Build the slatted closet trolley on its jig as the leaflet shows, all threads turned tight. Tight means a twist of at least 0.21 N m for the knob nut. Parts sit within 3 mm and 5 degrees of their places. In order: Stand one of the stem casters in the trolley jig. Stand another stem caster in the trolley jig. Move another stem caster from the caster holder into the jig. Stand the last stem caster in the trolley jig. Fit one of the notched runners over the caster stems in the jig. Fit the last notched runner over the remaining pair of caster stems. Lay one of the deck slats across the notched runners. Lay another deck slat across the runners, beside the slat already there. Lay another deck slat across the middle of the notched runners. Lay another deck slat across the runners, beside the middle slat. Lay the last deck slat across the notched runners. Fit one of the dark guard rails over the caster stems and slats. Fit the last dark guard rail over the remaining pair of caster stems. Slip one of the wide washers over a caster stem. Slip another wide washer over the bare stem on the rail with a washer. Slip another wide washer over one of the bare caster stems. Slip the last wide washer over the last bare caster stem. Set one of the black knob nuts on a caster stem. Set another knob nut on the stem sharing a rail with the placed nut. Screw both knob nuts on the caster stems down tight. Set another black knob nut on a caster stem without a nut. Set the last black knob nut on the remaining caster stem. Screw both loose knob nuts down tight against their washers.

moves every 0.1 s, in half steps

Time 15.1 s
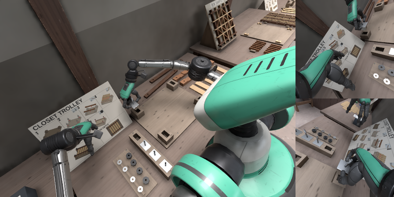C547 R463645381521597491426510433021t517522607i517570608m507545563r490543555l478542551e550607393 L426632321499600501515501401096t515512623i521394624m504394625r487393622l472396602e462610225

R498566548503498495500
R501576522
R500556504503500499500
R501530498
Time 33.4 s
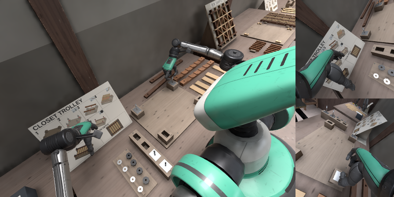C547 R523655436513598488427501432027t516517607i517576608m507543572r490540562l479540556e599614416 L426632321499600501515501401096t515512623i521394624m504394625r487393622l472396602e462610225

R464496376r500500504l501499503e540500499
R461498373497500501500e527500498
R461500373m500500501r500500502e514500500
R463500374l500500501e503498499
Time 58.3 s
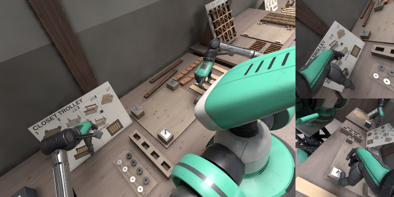C547 R567642402514598487427501432027t516518606i516576608m506544574r490540566l479539560e650615398 L426632321499600501515501401096t515512623i521394624m504394625r487393622l472396602e462610225

hold
hold
R502500501
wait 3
B500498500
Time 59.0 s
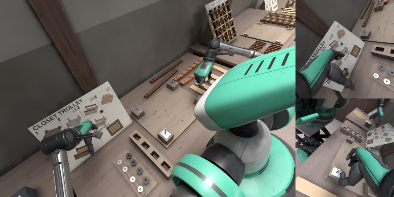C547 R567642402514598487427501432027t516518606i516576608m506544574r490540566l479539560e650615398 L426632321499600501515501401096t515512623i521394624m504394625r487393622l472396602e462610225

B499492500
B498481500
R503502502500500500500 B497470500
R507502504 B497460500
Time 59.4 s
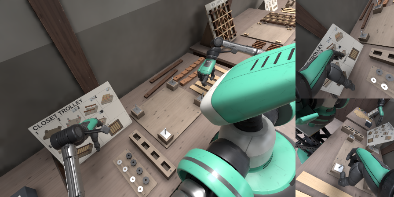C547 R574642407514598487427502431027t516518606i516576608m506544574r490540566l479539560e656615402 L433632327499600501515501401096t515512623i521394624m504394625r487393622l472396602e468610229

B496452500
B496446500
B495443500
B495442500
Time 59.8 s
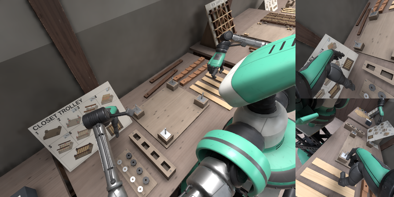C547 R592642422514598487427502432027t516518606i516576608m506544574r490540566l479539560e673615416 L451632342499600501515501401096t515512623i521394624m504394625r487393622l472396602e485610243

B495443500
B495447500
B496453500
B497461500
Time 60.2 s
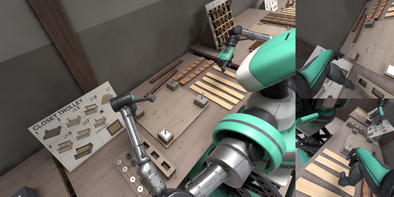C547 R610642436514598487427501432027t516518606i516576608m506544574r490540566l479539560e691615430 L469632355499600501515501401096t515512623i521394624m504394625r487393622l472396602e503610257

B497470500
B498481500
hold
hold
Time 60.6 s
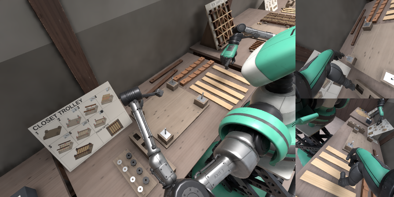C547 R615643440514598487427501432027t516518606i516576608m506544574r490540566l479539560e698615436 L474632359498600501515501401096t515512623i521394624m504394625r487393622l472396602e510610263

hold
hold
hold
hold
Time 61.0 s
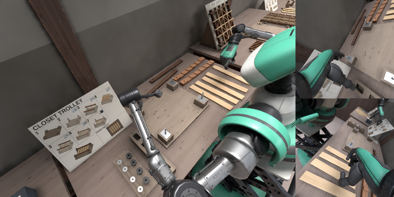C547 R615642440514598487427501432027t516518606i516576608m506544574r490540566l479539560e698615436 L474632359499600501515501401096t515512623i521394624m504394625r487393622l472396602e509610263

hold
hold
hold
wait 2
Rt500500502i500501503m500500502
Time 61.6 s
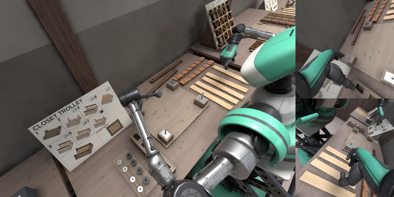C547 R614642440514598487427502432027t516518606i516576608m506544574r490540566l479539560e698615436 L473632359499600501515501401096t515512623i521394624m504394625r487393622l472396602e509610263

Rt502495509i500508511m499501514r500500504l500499501
Rt501486516i502519516m498515536r499503528l501498516
Rt499476515i503525513m498546547r496530552l499512540
Rt498477508i505519505m499559536r496555551l493545546
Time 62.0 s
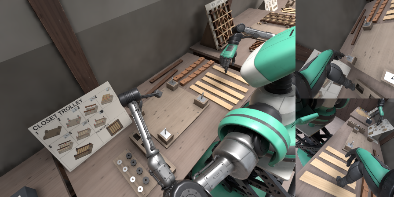C547 R614642440514598487427502432057t517504622i517596624m504557609r489542594l480537577e698615436 L473632359499600501515501401096t515512623i521394624m504394625r487393622l472396602e509610263

Rt501484502m500548516r498564528l492566526
Rt499494499i502502499m500522501r501540506l492554504
Rt499497499m500508499r501519498l499524495
Rt498502501i501503499m500499500r500504498l500503499
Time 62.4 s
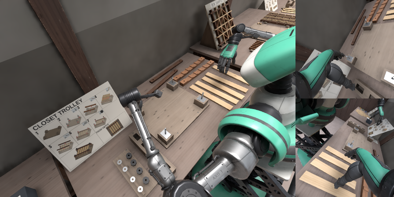C547 R614642440514598487427502432096t515489623i520601626m504604625r487605622l471601604e698615436 L473632359499600501515501401096t515512623i521394624m504394625r487393622l472396602e509610263

R494504510502506501500t499508501i501497499m500493500r500496499l502492504
R482512524503518499500t500513501i500492500m500487501r500489500l501491504
R466520543504532500500t500514500i500491499m500488500r500488500l501491504
R454528559506542501500t500512500i500489500m500488500r500488500l500490502
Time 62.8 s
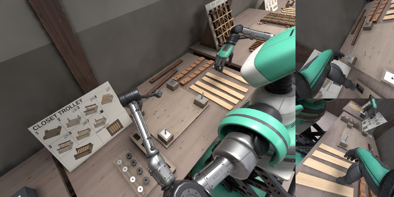C547 R609645446512598487417503445074t515503624i521592625m504592625r487594622l473592608e696615437 L473632359499600501515501401096t515512623i521394624m504394625r487393622l472396602e509610263

R445536574509552501500t500511500i500489500m500488500r500489500l500491501
R437540583511560502500i500494500m500495500r500490500l500496500
R434542588512564503500i500496500m500495500r500495500
R433542590512566503500i500499500m500499500r500496500l500501499
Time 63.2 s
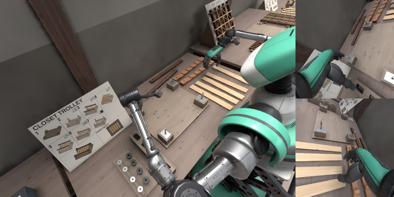C547 R595654464506599489401504485057t515512625i521584625m504583625r487583622l473585609e692616440 L473632359499600501515501401096t515512623i521394624m504394625r487393622l472396602e509610263

R433542590513566501500t500506500i500497500m500498500l500499500
R433542590513564501500t500501500i500499500e458500526
R431542589512564503500t500506500i500496500m500498500
R431540589512566503500t500498500i500499500m500499500
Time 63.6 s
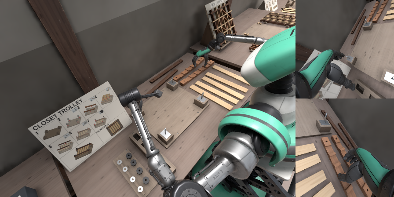C547 R581663483502600494405503532050t515516625i521581625m504581625r487582622l473584609e682617446 L473632359499600501515501401096t515512623i521394624m504394625r487393622l472396602e509610263

R436542585513562501500
R440540578513556501500t500496500
R453540560511544502500
R471540536508528503500e466504509
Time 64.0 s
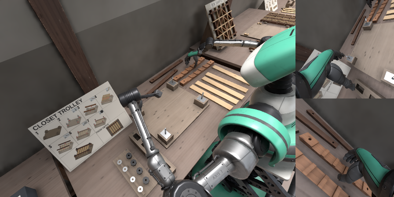C547 R569672498500600499423500564053t515513625i521581625m504581625r487582622l473584609e668619451 L473632359499600501515501401096t515512623i521394624m504394625r487393622l472396602e509610263

R488530516506514501500
R497514505
hold
R500502500500500500500
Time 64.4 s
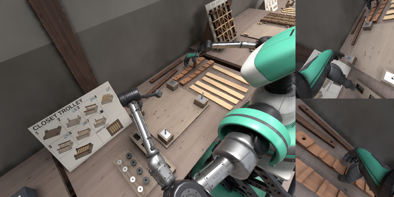C547 R568675499499600501425499567054t515512625i521581625m504581625r487582622l473584609e666619452 L473632359499600501515501401096t515512623i521394624m504394625r487393622l472396602e509610263

hold
hold
hold
R500516500
R500534500
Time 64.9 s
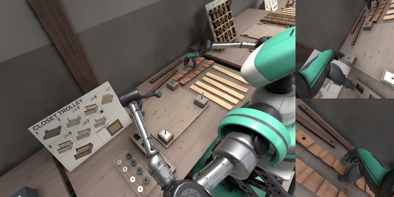C547 R568676499499600501425499567054t515512625i521581625m504581625r487582622l473584609e666620452 L473632359499600501515501401096t515512623i521394624m504394625r487393622l472396602e509610263

R500540500
R500532500
R501520498
R500506500
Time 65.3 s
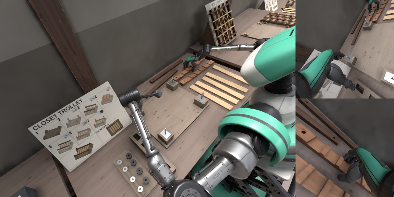C547 R568683499500600501425499567054t515512625i521581625m504581625r487582622l473584609e665622452 L473632359499600501515501401096t515512623i521394624m504394625r487393622l472396602e509610263

hold
Rt500503500i500497500m500497500r500497500l500498500
Rt500505500i500495500m500495500r500495500l500495500
Rr500495500
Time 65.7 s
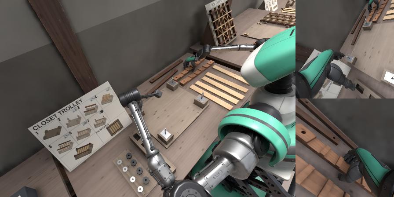C547 R568683499499600501425499567048t515515625i521579625m504577625r487578622l473581609e665622452 L473632359499600501515501401096t515512623i521394624m504394625r487393622l472396602e509610263

Rt500505500i500495500m500495500r500495500l500496500
Rt500504500i500495500m500495500r500495500l500495500
Rt500504500i500495500m500495500r500495500
Rt500505500i500495500m500495500r500495500l500495500
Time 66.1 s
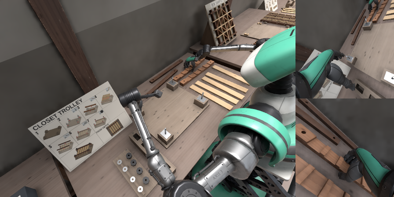C547 R568683499499600501425499567039t515519625i521575626m504572625r487573622l473576609e665622452 L473632359499600501515501401096t515512623i521394624m504394625r487393622l472396602e509610263

Rt500505500i500494500m500495500r500495500l500495500
Rt500505500i500494500m500495500r500495500
Rt500500499i500494500m500499500r500495500l500495500
Rt500505499i500497499m500499499r500496500l500495500
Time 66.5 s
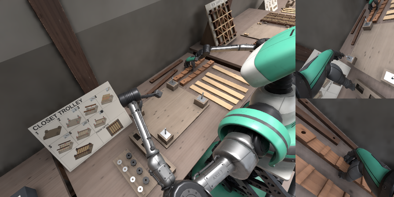C547 R568683499499600501425499567033t515521625i521570626m504569626r487567622l473570609e665622452 L473632359499600501515501401096t515512623i521394624m504394625r487393622l472396602e509610263

Rt501515497i500494498m500497499
Rt502524494i500490497m500494498r500497499
Rt502525493i500489497r500496499
R500500500499500502500i500488497m500493498l500499500
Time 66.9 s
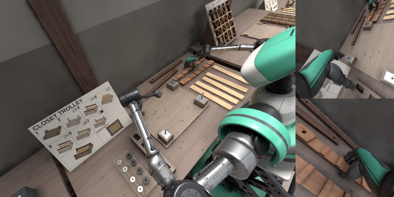C547 R568683499499600501425499567031t516523624i521569625m504568625r487566622l472567609e665622452 L473632359499600501515501401096t515512623i521394624m504394625r487393622l472396602e509610263

hold
hold
Rt501523493i499488497
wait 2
R499478497
R494452494
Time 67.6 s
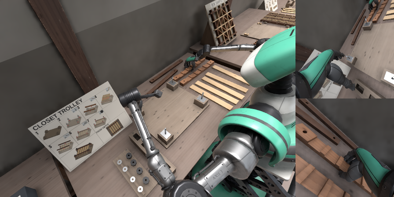C547 R568683499499600501425499566030t516523624i521570625m504568625r487566622l472566609e665622452 L473632359499600501515501401096t515512623i521394624m504394625r487393622l472396602e509610263

R483424482
R471412468
R457410455e478468505
R451416446
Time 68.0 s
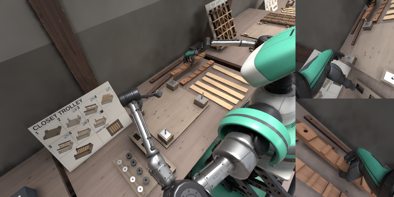C547 R564667494498600501425498567030t516523624i521570625m504568625r487566622l472566609e663617452 L473632359499600501515501401096t515512623i521394624m504394625r487393622l472396602e509610263

R445422440t499523494r501495498
R440428437
R434448431500498500500
R431470425r500497499e442480502
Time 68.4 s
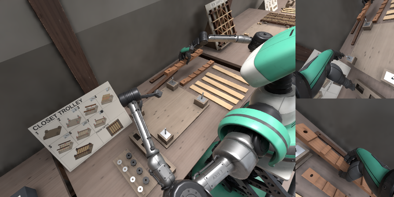C547 R550651479499600501425499566030t516523624i520570625m504568625r487566622l472566609e654612453 L473632359499600501515501401096t515512623i521394624m504394625r487393622l472396602e509610263

R427488420e434484499
R425496420e425486496
R425498420e423490492
R426498419e421490487
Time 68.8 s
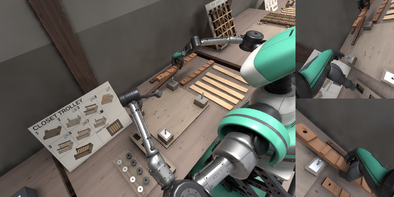C547 R534649462499600500425499566030t516523624i520570625m504568625r487566622l472566609e638609452 L473632359499600501515501401096t515512623i521394624m504394625r487393622l472396602e509610263

R425500416e416492481
R425500416e414492475
R426502419e417492470
R423498419
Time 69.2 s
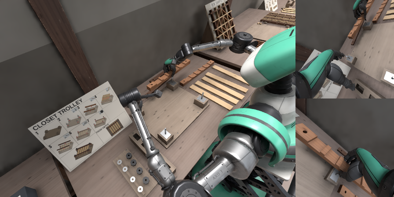C547 R518650444499600500425499566030t516523624i520570625m504568625r487566622l472566609e621607447 L473632359499600501515501401096t515512623i521394624m504394625r487393622l472396602e509610263

R424498418
R427500417500498500500
R427498420
R431500425e425496439
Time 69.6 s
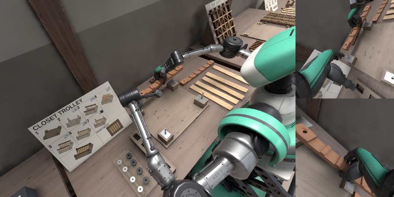C547 R504650428500600500424500565030t516523624i520570625m504568625r487566622l472566609e603607436 L473632359499600501515501401096t515512623i521394624m504394625r487393622l472396602e509610263

R445504440e444498449
R464508459e462502462
R482508480t498523493r501496499
hold
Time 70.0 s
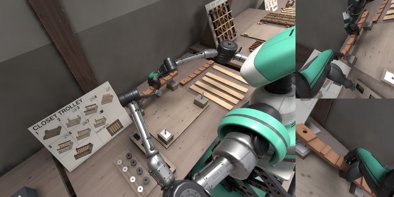C547 R494651416500600500424500565030t516523624i520570625m504568625r487566622l472566609e594607427 L473632359499600501515501401096t515512623i521394624m504394625r487393622l472396602e509610263

R502502501
R502500501
hold
hold
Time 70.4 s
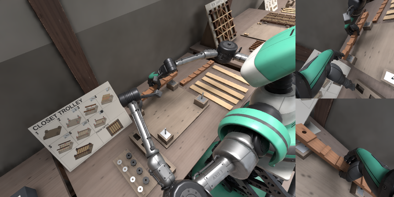C547 R494652416499600500424500565030t515523624i520569625m504568625r488566622l472566609e594608427 L473632359499600501515501401096t515512623i521394624m504394625r487393622l472396602e509610263

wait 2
R500498500
R499498502
R499500502501502498500
R500504500
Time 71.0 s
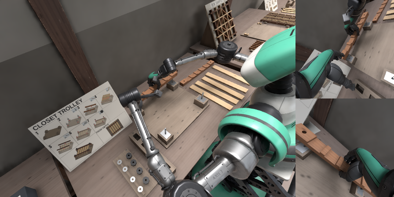C547 R493652417500600500425500566030t515523624i520569625m504568625r488566622l472566609e594608427 L473632359499600501515501401096t515512623i521394624m504394625r487393622l472396602e509610263

R500506500
R500508500
R500508500
R501508498
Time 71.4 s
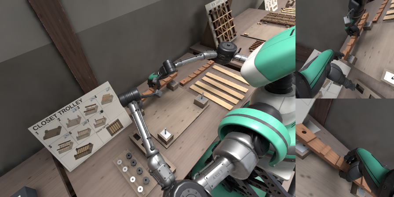C547 R493654417500600500425500566030t515523624i520569625m504568625r488567622l472566609e594609427 L473632359499600501515501401096t515512623i521394624m504394625r487393622l472396602e509610263

R501508498
hold
hold
hold
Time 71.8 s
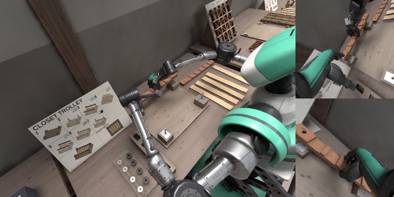C547 R493655417500600500425500566030t515523624i520569625m504568625r488566622l472566609e594609427 L473632359499600501515501401096t515512623i521394624m504394625r487393622l472396602e509610263

R502516501
R502534501
R502544501
R501542498
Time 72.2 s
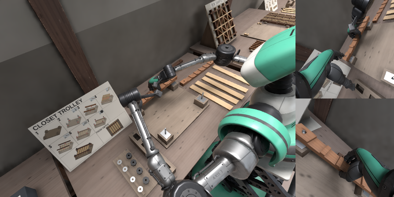C547 R493663417500600500425500566030t515523624i520569625m504568625r488566622l472566609e594612427 L473632359499600501515501401096t515512623i521394624m504394625r487393622l472396602e509610263

R501534498
R501520498
R502508501
R502502501
